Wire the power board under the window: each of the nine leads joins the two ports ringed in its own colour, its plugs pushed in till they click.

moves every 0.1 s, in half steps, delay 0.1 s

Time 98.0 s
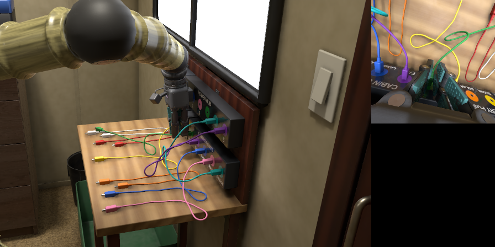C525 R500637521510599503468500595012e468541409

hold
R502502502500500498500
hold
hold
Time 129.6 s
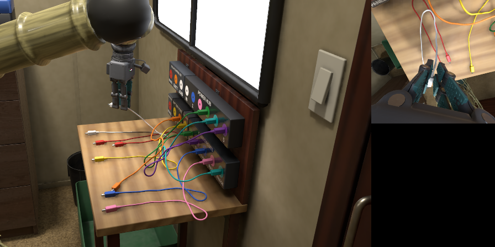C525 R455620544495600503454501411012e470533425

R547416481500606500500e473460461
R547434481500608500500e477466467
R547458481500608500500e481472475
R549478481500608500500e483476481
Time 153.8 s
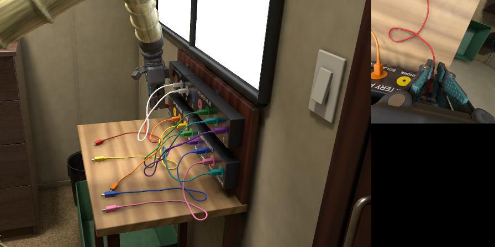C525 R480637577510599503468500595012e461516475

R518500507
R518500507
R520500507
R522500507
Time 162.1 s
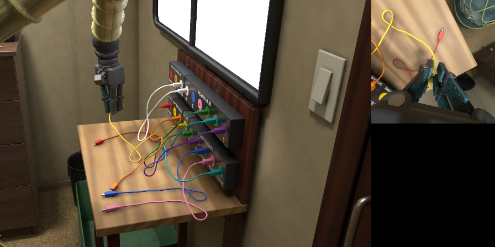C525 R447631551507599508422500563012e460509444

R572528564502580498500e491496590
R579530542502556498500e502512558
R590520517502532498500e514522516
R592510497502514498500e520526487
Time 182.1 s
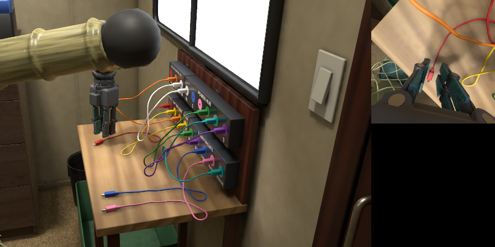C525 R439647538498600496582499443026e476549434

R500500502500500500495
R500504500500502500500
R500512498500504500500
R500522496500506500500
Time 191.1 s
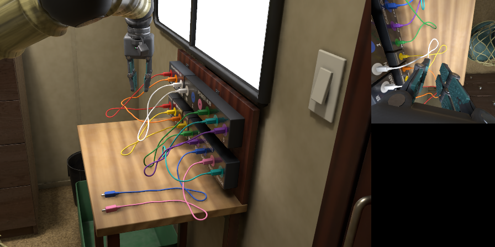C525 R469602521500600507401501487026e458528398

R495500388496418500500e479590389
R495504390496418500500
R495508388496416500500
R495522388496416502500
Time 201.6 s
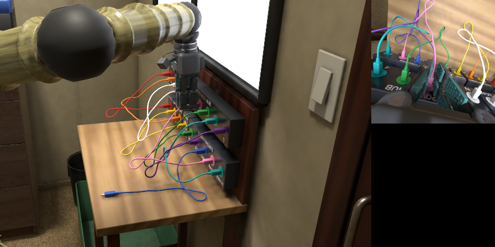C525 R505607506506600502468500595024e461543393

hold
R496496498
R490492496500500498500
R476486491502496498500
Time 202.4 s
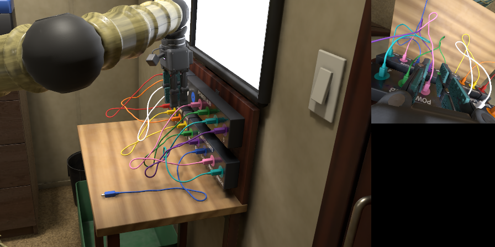C525 R495603500508600504448501585026e457547383

R457496457498408502500e480552445
R461500455498398502500e479552451
R463500455498396502500e479552455
R463500455498398500500
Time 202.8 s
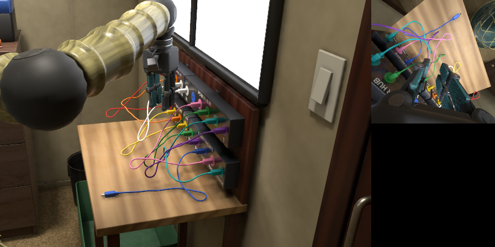C525 R486602491503600507405501530026e453558372

R463500455498396500500
R463502455496396500500
R463512457496398500500
R465526457498398500500
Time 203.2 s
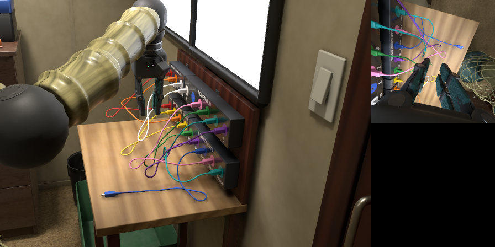C525 R478603481499600506410502456026e448569364

R465546453498396500500
R465566453498396500500
R465582455496398500500
R465592457496398500500
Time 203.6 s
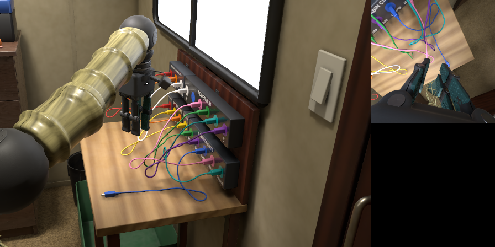C525 R471617471496600503466502406026e441583356

R467598459498406500500
R471600463500416500500
R479592473500440500500
R486580486498462500500
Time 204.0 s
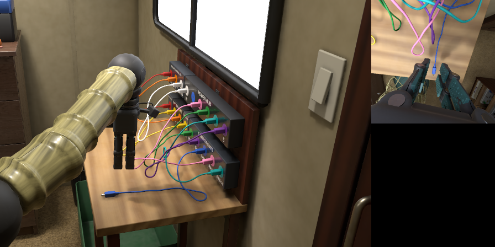C525 R465638463496600500525501403026e433597350

R494556494498482498500
R498534498500494498500
R498516500
hold
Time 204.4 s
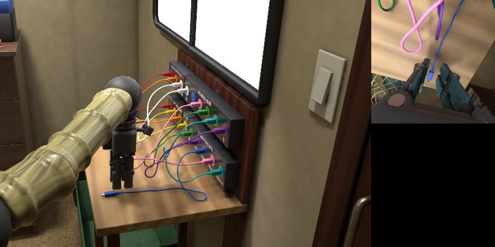C525 R465647462496600499533500406026e431598349

hold
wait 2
R500500502
R502500502
hold
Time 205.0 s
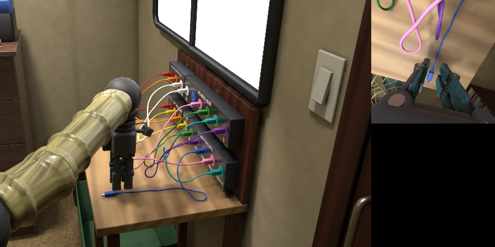C525 R465647462496600499533500406026e431598349

hold
hold
R498504500500502502495
R496512498498502502500
R494522498498504502500
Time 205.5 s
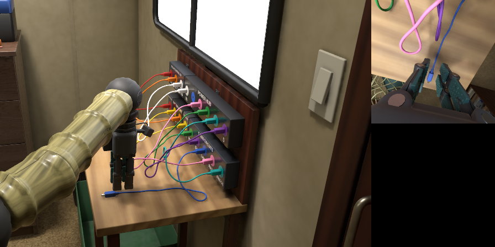C525 R465647462496600499532501405021e431598349

R496528498
R498526498
R498518498
hold
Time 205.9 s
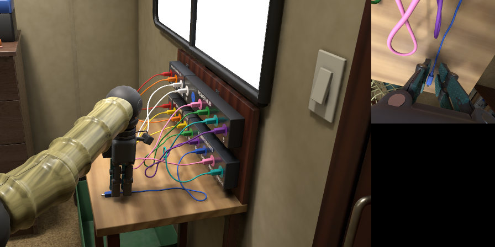C525 R464653462495600498531500405021e431598349

hold
R500498502500502500479
hold
hold
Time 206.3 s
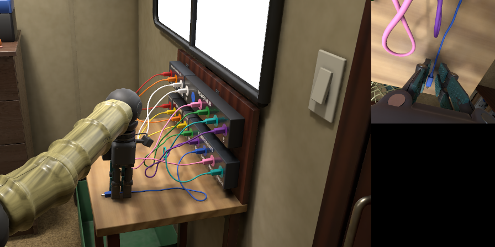C525 R464653462495600498530500405013e431598349

hold
hold
hold
R498488500
R500474502
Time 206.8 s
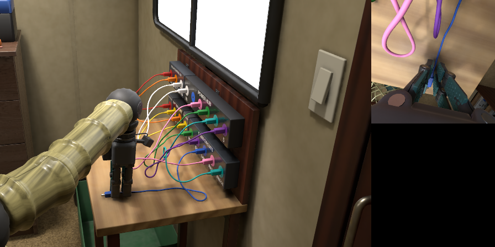C525 R464653462495600498530500405012e431599348

R502452508500510500500
R506432516498524500500
R513412530498546500500
R519402545500568500500
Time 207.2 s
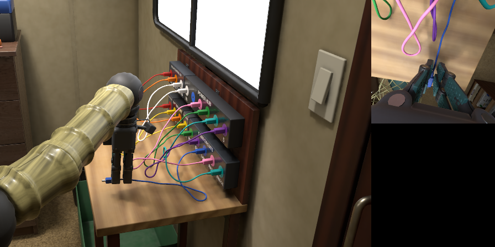C525 R466639465495600499512500401012e435593351

R524402555500584502500
R526406559500592502500
R526408561500596500500
R526408563500600498500
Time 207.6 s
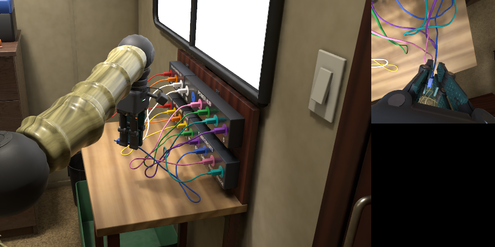C525 R470621475494600502456499410012e443580358

R528416565502602498500
R528434563502600500500
R528450561502600500500
R528470561502600500500
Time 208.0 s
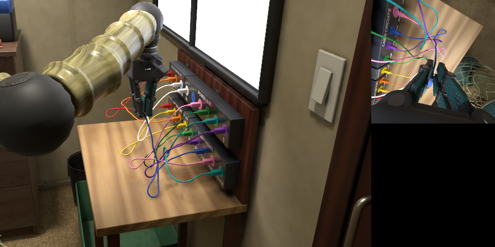C525 R477604490498600506404500472012e452559371

R528486563502600498500
R526496563500600498500e524446555
R526500561500600498500
R528502561502600498500
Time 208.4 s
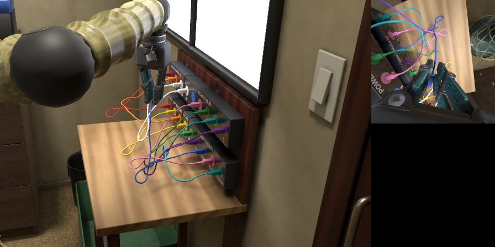C525 R483602504503600506410500545012e457546383

R528500561502600498500
R524502555502590498500e514450562
R523506547500574498500e514466554
R521514531500550498500
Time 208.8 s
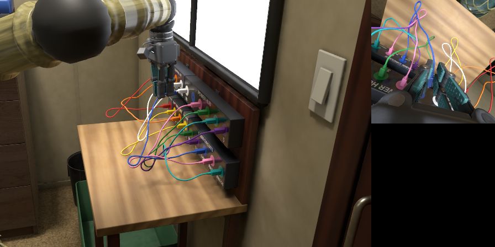C525 R489602515507600503456500590012e461535397

R521522521502526498500
R522522513502510498500
R522520509
R518512507500500500500
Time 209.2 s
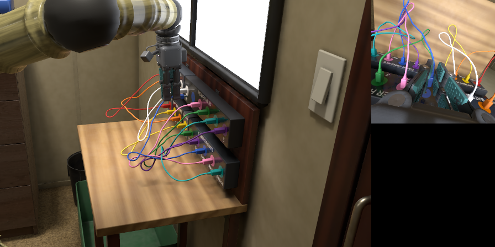C525 R494607519508600502467500595012e462534402

R512502504
R504498502
R500498502
hold
hold
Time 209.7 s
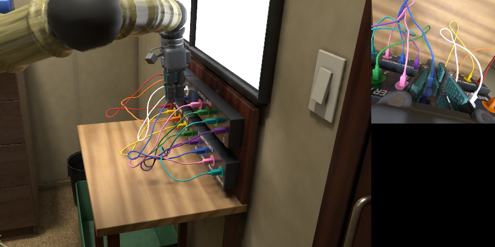C525 R496608519507600502467500595012e463533403

hold
R502498500
R508496502500502500500
R510496502
R510498504
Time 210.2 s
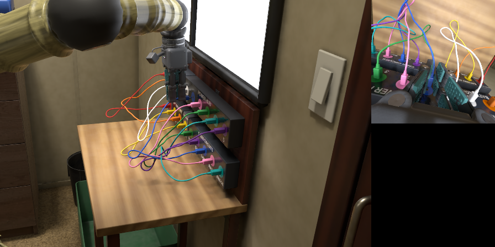C525 R497607519507600502468500595012e463533403

R510500504
R510500504
R512500504
R514500506
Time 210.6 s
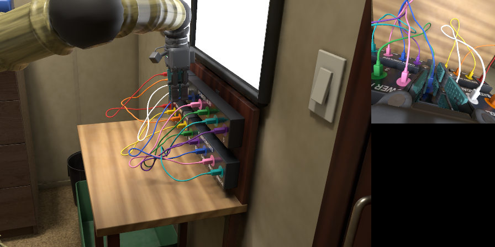C525 R499607520507600502468500595012e463533405

R516500506
R518500507
R518500507e504506504
R522500507
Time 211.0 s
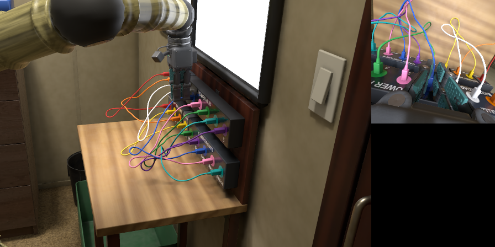C525 R500607520505600501468500595012e464533406

R504502502500500500500
R502502502502500496500
hold
hold
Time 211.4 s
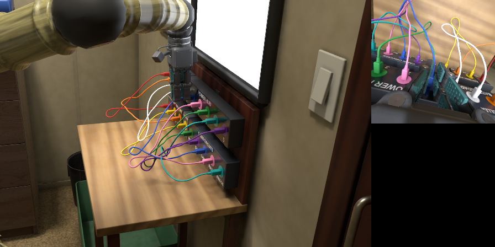C525 R500607520506600502468500595012e464533406

R502500502500500500500
hold
R500500500500500500500
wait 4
R500500502500500500514
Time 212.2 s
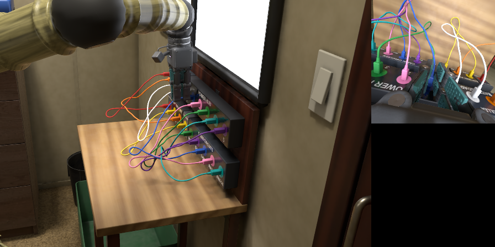C525 R500607520506600502468500595012e464533406

hold
hold
hold
R496494500500500498530
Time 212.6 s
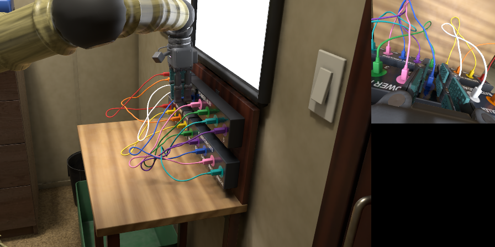C525 R500607521506600502468500595026e464533406

R490486498
R476470491
R456448485
R442428482e479488465
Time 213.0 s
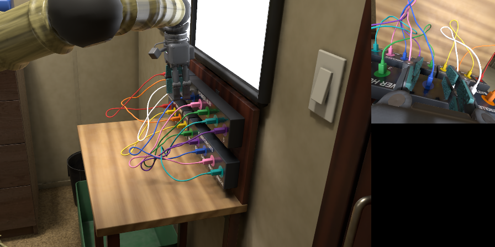C525 R497603519507600502468500595056e462532404

R433410480500500502500e477486465
R431404478e475480469
R431402478498500504500e475476473
R433414478498500506500
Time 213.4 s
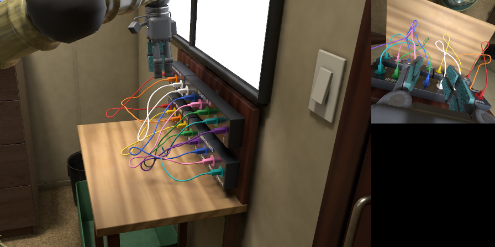C525 R481582514506600502468500595056e456528395

R433430480498500506500
R437452480498500506500
R447474482498500506500
R458488487
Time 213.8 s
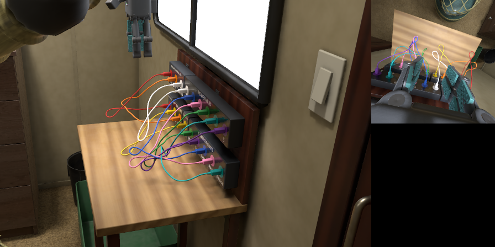C525 R468571509503600502468499595056e452525390

R474496493498500504500
R484500498e502506498
hold
hold
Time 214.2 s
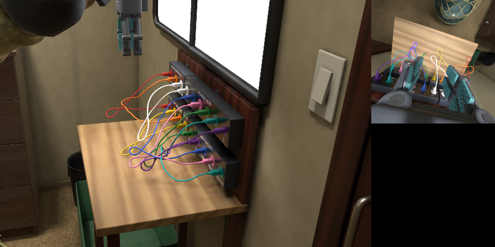C525 R465571508501600501468500595056e452526390

R500498500
hold
hold
hold
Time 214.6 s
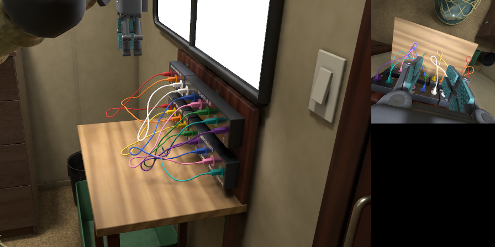C525 R465570508501600501468500595056e452526389

hold
hold
hold
hold
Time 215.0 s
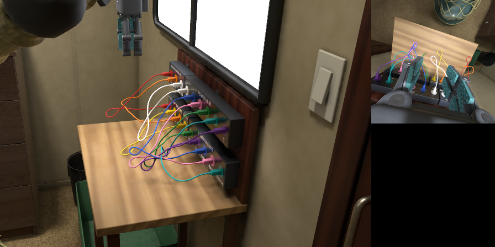C525 R465570508501600501468500595056e452526390

done
